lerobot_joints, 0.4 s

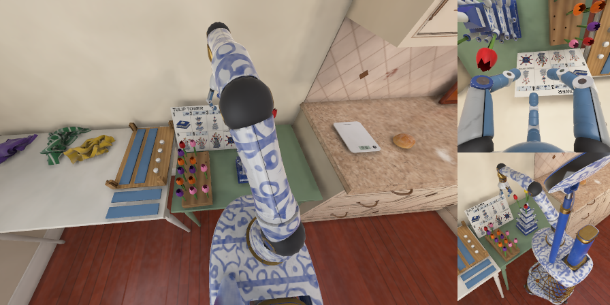R joints -35 31 -32 70 16 81 -51, 568 136 433, 4 0 -100, 55 83 2, 51, tips 0 -33 146, 29 17 146, -29 17 146. Torso joints 593. Base. Camera 11 146 866, 57 -4 -82, -7 -100 0
{"j1.pos": -35.2, "j2.pos": 30.9, "j3.pos": -32.2, "j4.pos": 70.0, "j5.pos": 15.8, "j6.pos": 81.1, "j7.pos": -51.4, "grip.pos": 36, "thumb_x.pos": 0.0, "thumb_y.pos": -33.5, "thumb_z.pos": 146.5, "index_x.pos": 29.0, "index_y.pos": 16.8, "index_z.pos": 146.4, "middle_x.pos": -28.8, "middle_y.pos": 16.6, "middle_z.pos": 146.3, "t1.pos": 593.0, "forward.pos": 0.0, "left.pos": 0.0, "turn_left.pos": 0.0}

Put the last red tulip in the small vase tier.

{"j1.pos": -46.0, "j2.pos": 35.2, "j3.pos": -32.1, "j4.pos": 73.0, "j5.pos": 14.5, "j6.pos": 70.8, "j7.pos": -41.4, "grip.pos": 36, "thumb_x.pos": 0.0, "thumb_y.pos": -32.8, "thumb_z.pos": 146.4, "index_x.pos": 28.5, "index_y.pos": 16.4, "index_z.pos": 146.3, "middle_x.pos": -28.9, "middle_y.pos": 16.7, "middle_z.pos": 146.2, "t1.pos": 592.9, "forward.pos": -0.1, "left.pos": 0.0, "turn_left.pos": 0.0}
